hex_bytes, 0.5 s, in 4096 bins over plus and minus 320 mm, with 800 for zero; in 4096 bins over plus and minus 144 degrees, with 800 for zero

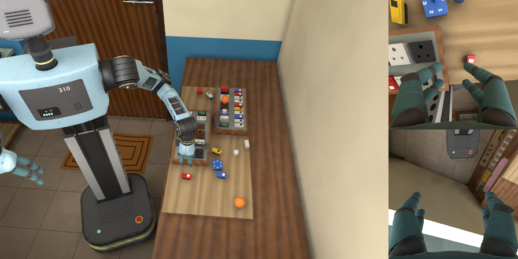R -505 704 412, 0 100 0, 95 0 30, 112, tips 19 -66 131, 19 66 131, -19 66 131, -19 -66 131. L -28 1034 717, 0 100 1, -19 1 -98, 37, tips 19 26 131, 19 -27 131, -19 -27 131, -19 26 131. Base. Camera 1132, 0 76 65, 100 0 0

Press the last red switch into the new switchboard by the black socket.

7FE80080180080080000080080080080080080080080080080080080080387E85B80480180FAC58008008008008008008008067FD800800800800800800
